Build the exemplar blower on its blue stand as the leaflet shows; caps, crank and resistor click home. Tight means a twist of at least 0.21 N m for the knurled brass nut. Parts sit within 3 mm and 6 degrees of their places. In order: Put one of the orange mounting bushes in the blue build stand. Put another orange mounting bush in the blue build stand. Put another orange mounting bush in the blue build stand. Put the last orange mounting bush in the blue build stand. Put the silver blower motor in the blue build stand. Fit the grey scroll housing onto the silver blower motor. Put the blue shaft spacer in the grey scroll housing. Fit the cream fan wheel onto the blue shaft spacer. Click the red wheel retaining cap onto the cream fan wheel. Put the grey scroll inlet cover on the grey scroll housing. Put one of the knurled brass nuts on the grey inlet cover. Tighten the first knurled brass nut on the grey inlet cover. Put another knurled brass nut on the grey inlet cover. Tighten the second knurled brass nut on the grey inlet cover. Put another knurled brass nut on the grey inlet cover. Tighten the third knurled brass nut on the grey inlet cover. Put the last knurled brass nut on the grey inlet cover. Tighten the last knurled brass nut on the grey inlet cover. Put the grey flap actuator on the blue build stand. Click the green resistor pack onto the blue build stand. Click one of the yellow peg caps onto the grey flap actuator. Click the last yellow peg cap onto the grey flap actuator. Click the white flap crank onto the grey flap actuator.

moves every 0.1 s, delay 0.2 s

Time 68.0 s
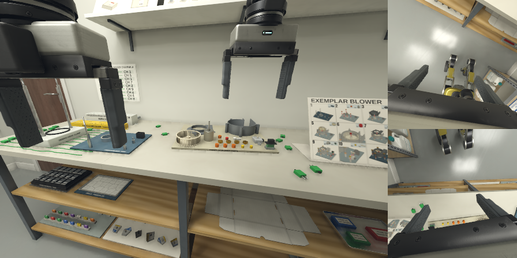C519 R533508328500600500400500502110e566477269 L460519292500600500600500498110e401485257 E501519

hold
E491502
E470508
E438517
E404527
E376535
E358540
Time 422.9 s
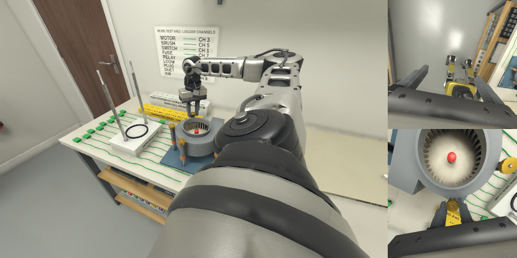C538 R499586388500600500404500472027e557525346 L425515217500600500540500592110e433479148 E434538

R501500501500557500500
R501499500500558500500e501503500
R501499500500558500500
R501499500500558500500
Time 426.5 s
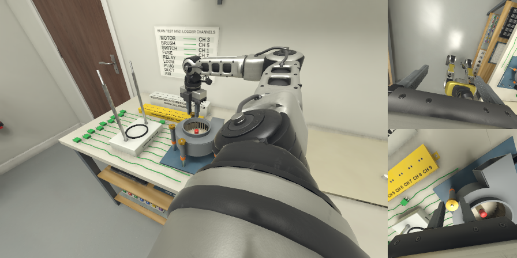C538 R499586389500600500576500435035e557524345 L425515217500600500540500592110e434479148 E434538

R500500500500443500500
R500500500500442500500
R500500500500442500500
R500500500500443500500
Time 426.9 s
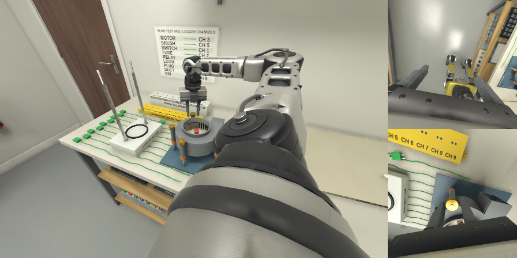C538 R499586388500600500597500522035e557525345 L425514217500600500540500592110e433479148 E434538

R500500500500443500500
R500500500500443500500
R500500500500442500500
R500500500500442500500
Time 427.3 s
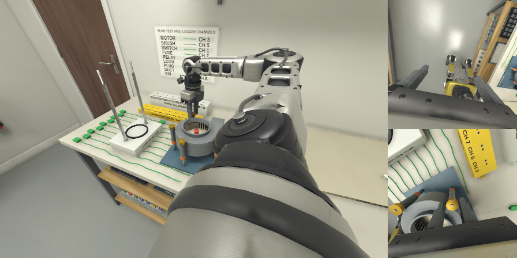C538 R499586388500600500548500588035e557525346 L425514217500600500540500592110e433479148 E434538

R500500500500443500500
R500500500500443500500e501503500
R500500500500443500500
R500500500500442500500
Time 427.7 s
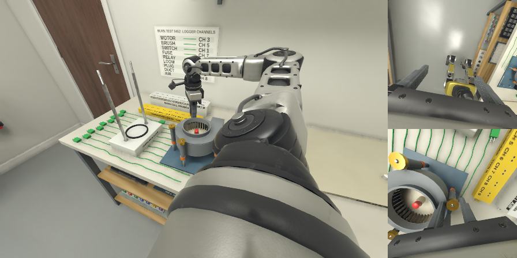C538 R499586388500600500467500594035e557524346 L425514217500600500540500592110e434479148 E434538

R500500500500442500500
R500500500499443500500
R500500500499443500500
R500500500500443500500
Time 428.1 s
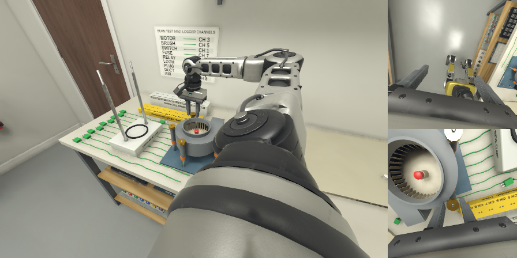C538 R499586389500600501408500539035e557525345 L425515217500600500540500592110e433479148 E434538

R500500500500443500500
R500500500500446500500
R500500500500465500500e501504500
hold
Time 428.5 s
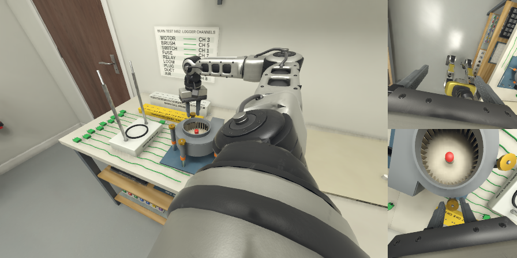C538 R499586389500600500409500458035e557525346 L425515217500600500540500592110e433479148 E434538

hold
hold
R499500500500500500492
hold
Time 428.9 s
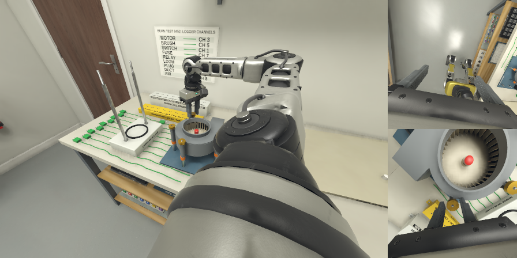C538 R499586388500600500426500432035e557526346 L425515217500600500540500592110e433479148 E434538

R500500500500500500492
hold
R500500500500500500492
hold
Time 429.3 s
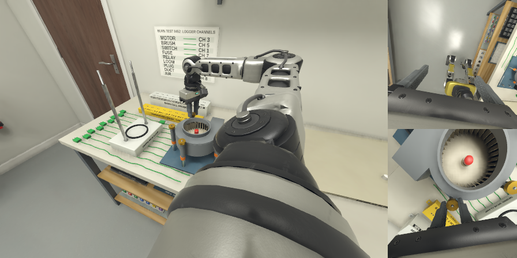C538 R499586388500600500426500432026e557526346 L425515217500600500540500592110e433479148 E434538

R500500500500509500500
R500500500500525500500
R500500500500540500500
R500500500500551500500
R500500500500556500500
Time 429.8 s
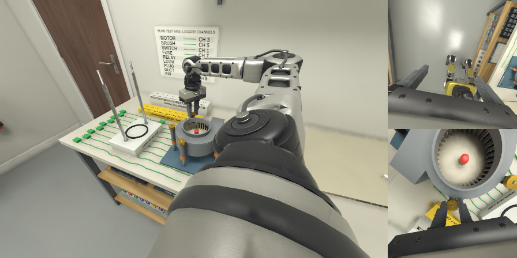C538 R499586388500600500417500445026e557526346 L425515217500600500540500592110e433479148 E434538

R500500500500557500500
R500500500500557500500
R501500500500557500500
R501500500500558500500
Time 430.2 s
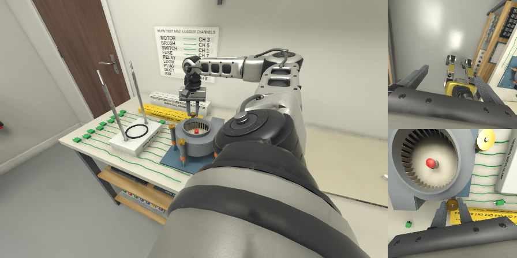C538 R499586388500600500402500519026e557525346 L425515217500600500540500592110e434479148 E434538

R501500500500558500500
R501500500500557500500e501503500
R501500500500557499500
R500500500500558499500
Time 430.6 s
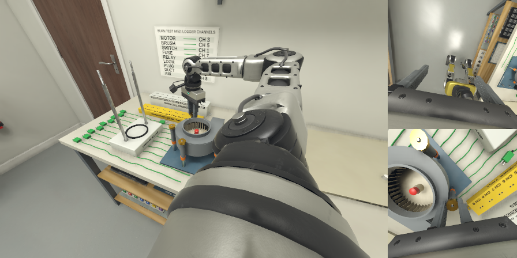C538 R499586388500600500440500580026e557524345 L425515217500600500540500592110e434479148 E434538

R501500499500558500500
R501500499500557500500
R501500499500557500500
R500500499500558500500
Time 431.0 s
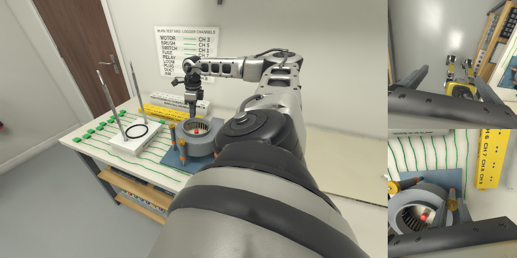C538 R499586389500600500530500596025e557525345 L425515217500600500540500592110e434479148 E434538

R500500499499558500500
R500500499499557500500
R501500499500557500500
R501500499500545500500e501503500
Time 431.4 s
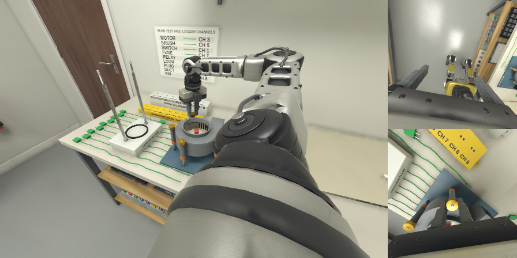C538 R499586389500600500591500542025e557524345 L425515217500600500540500592110e434479148 E434538

R500500499500523500500
hold
hold
hold
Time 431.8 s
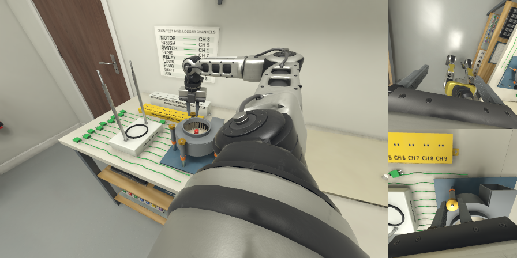C538 R499586389500600501599500484025e557525345 L425515217500600500540500592110e434479148 E434538

R501500499499524500500
R501500499499544500500
R500500499499535500500
hold
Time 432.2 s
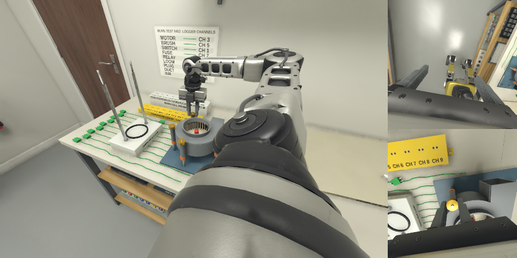C538 R499586389500600500593500463025e557525345 L425514217500600500540500592110e434479148 E434538

hold
R501500500
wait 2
R503490500500502500512
R508482500500501500500
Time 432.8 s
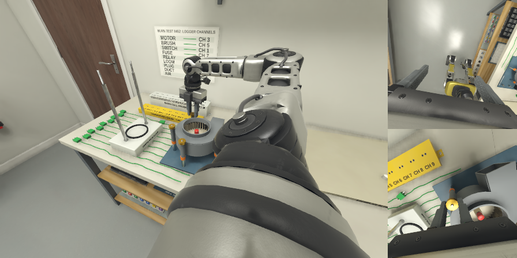C538 R499586388500600500584500445026e557525345 L425515217500600500540500592110e434479148 E434538

R526483498500497500500
R544493496500493500500
R554498495500491500500
R555498495500491500500e529485472
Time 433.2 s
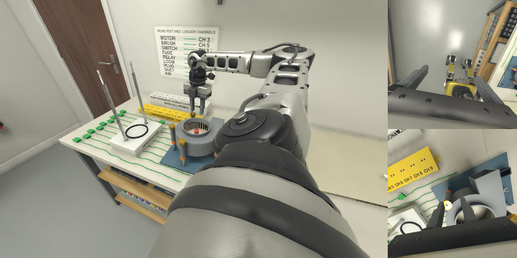C538 R504581388500600500584500446038e560522343 L425515217500600500540500592110e434479148 E434538

R555498495500491500500
R555499495500491500500
R555499495500490499500
R554498495500490500500e519497474
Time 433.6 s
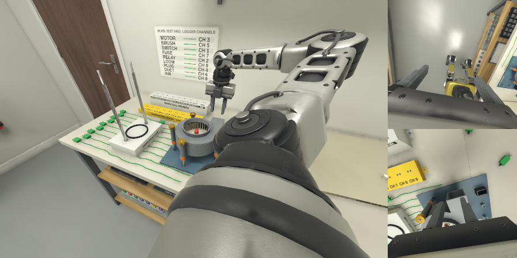C538 R530580386500600500591500459038e573515331 L425515217500600500540500592110e434479148 E434538

R552498495500491500500e517500476
R548499496500492500500e513501480
R538499496500494499500e509500485
R527499497500496499500
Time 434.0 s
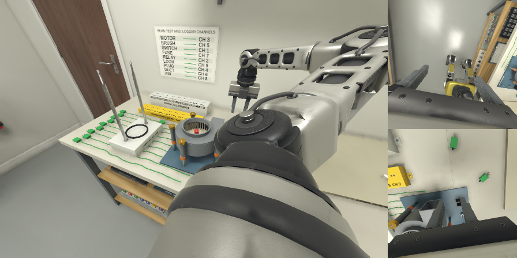C538 R552580384499600500596501472038e581512320 L425514217500600500540500592110e433479148 E434538

R515499499
R505500500500499500500
hold
hold
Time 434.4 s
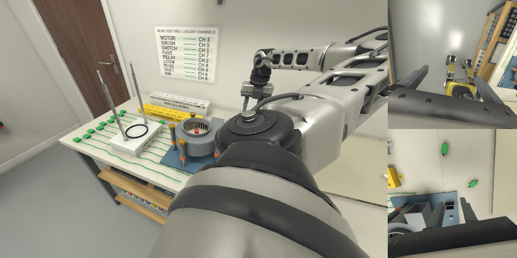C538 R562579383500600500597500477038e584512315 L425514217500600500540500592110e433479148 E434538

hold
B496500500
B490500500
B482500499
B475500499
B469500499
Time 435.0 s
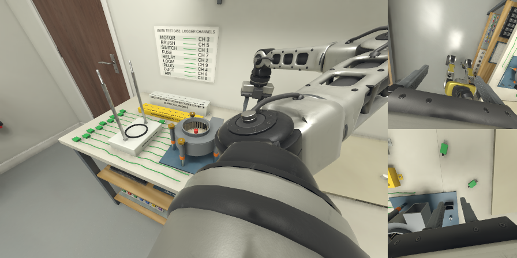C538 R562579383500600500597500477038e584512315 L425514217500600500540500592110e434479148 E434538

B463500498
B456500498
B450500498
B445500498
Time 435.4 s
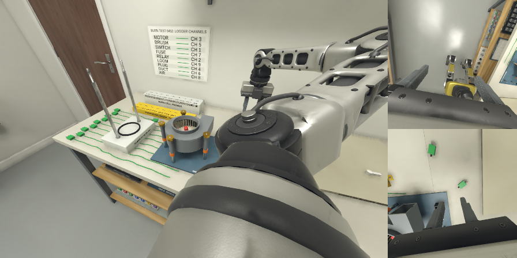C538 R562579383500600500597500477038e584512315 L425514217500600500540500592110e434479148 E434538

B441500497
B437500497
B433500498
B430500498
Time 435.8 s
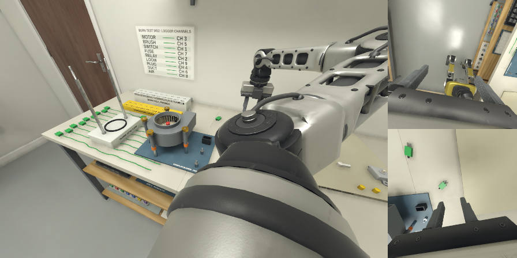C538 R562579383500600500597500477038e587512313 L425514217500600500540500592110e437479147 E434538

B428501497
B427501496
B426500497
B426500497
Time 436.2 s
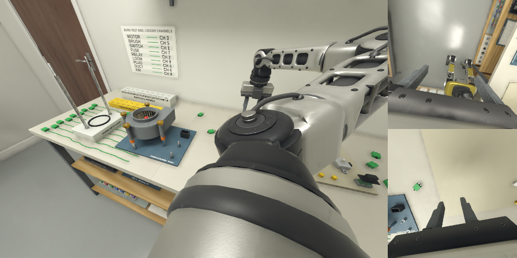C538 R562579383500600500597500477038e584512315 L425514217500600500540500592110e433479148 E434538

B427500497
B429500497
B431500497
B433500497
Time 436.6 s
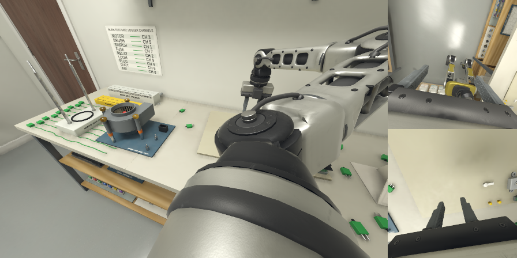C538 R562579383500600500597500477038e584512315 L425514217500600500540500592110e433479148 E434538

B437500498
B441500498
B446500498
B451500498
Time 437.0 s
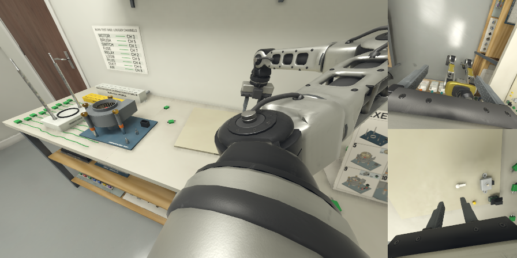C538 R562579383500600500597500477038e584512315 L425514217500600500540500592110e433479148 E434538

B457500498
B463501498
B469500499
B476500499
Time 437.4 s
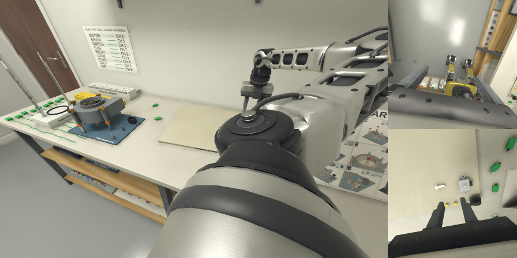C538 R562579383500600500597500477038e586512314 L425514217500600500540500592110e435479148 E434538

B483500499
B490500499
hold
hold
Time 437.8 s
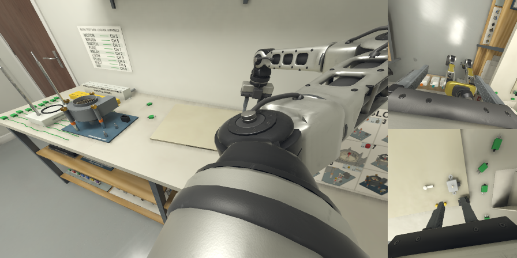C538 R562579383500600500597500477038e583512315 L425514217500600500540500592110e433479148 E434538

hold
hold
hold
R501523502500501500530
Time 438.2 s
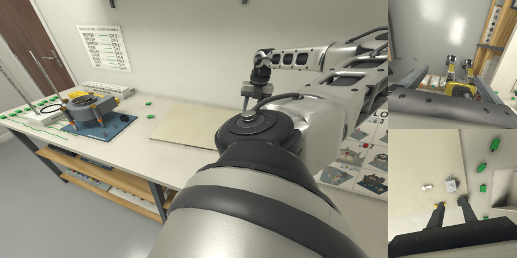C538 R562579383500600500597500477038e584512315 L425514217500600500540500592110e434479148 E434538

R501546504
R501554505500501500500
R501549504500501500500e496518514
R500537502e497517511
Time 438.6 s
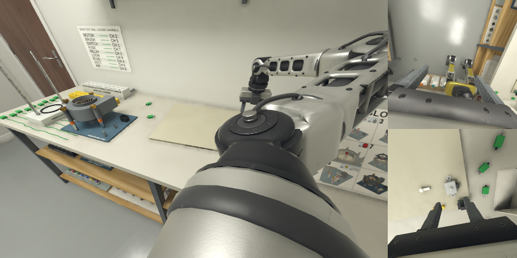C538 R563589384500600500597500476068e583515317 L425514217500600500540500592110e434479148 E434538

R500525501
R500513501
hold
hold
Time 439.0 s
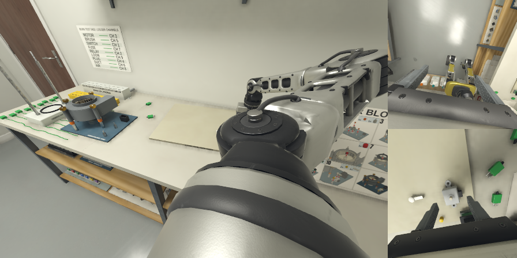C538 R563605385500600500597500475068e582521322 L425514217500600500540500592110e434479148 E434538

hold
hold
R501516499
R502531498
R501530499
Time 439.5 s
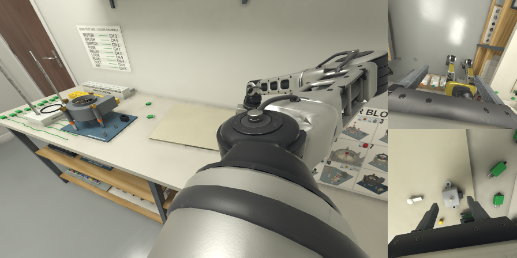C538 R563606385500600500597500475068e582521322 L425514217500600500540500592110e434479148 E434538

R501519500
R500508500
hold
R500500500
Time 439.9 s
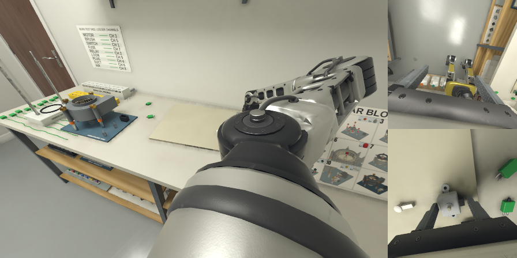C538 R563617384500600500597500475068e580525325 L425514217500600500540500592110e434479148 E434538

hold
R500500500500500500460
R500500500500500500460
R500500500500500500460
R500500499500500500490
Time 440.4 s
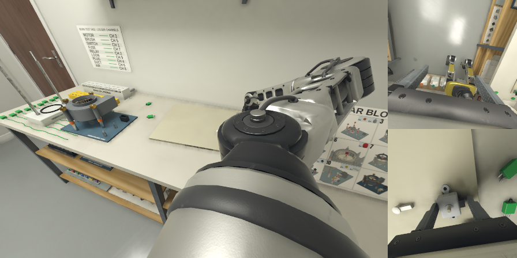C538 R563618384500600500597500475057e580525325 L425514217500600500540500592110e434479148 E434538

R500500500500500500490
R500500500500500500490
R500497500
R499484499
R495470498e506491490
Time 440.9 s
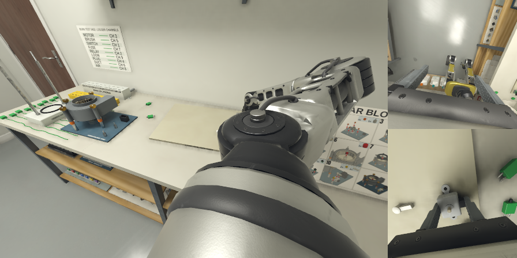C538 R563618384500600500597500475055e580525325 L425514217500600500540500592110e434479148 E434538

R480466494500501500500
R464471490500502500500
R454477487499502500500
R452480486499502500500
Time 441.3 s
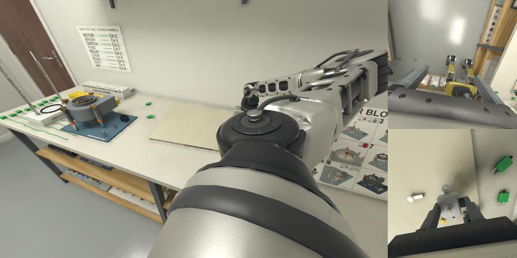C538 R557606383500600501597500474055e581521322 L425514217500600500540500592110e433479148 E434538

R451481485500502500500e494496507
R451481485500502500500e494499508
R451481486500502501500e491501512
R451482486500503501500e488502515
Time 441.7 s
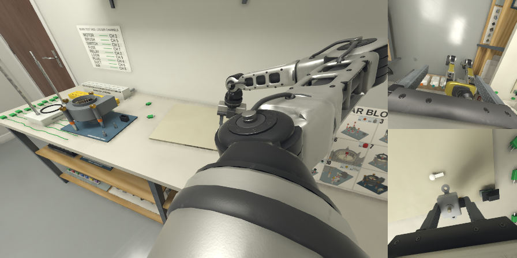C538 R540599377501600500596499472055e580517324 L425514217500600500540500592110e434479148 E434538

R451482486e485504518
R451481486499502500500e484508520
R451480486499502500500
R451481486500503500500
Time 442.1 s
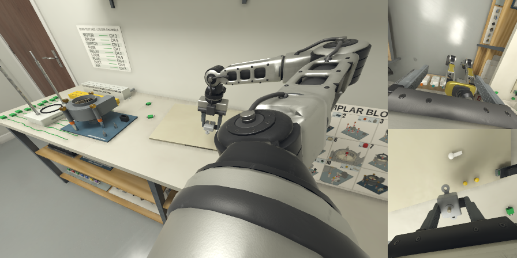C538 R516590371500600500595500468055e575517330 L425514217500600500540500592110e434479148 E434538

R454482486
R458484487500502500500
R466487490
R475491493500501501500
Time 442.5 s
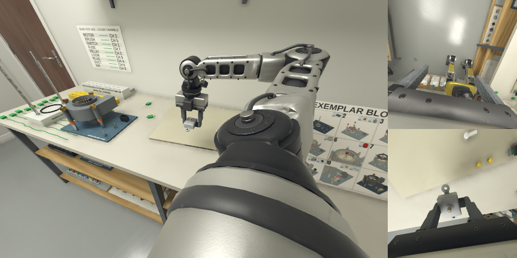C538 R496582365500600500594500465055e565522339 L425514217500600500540500592110e434479148 E434538

R487495496
hold
R500499500
hold
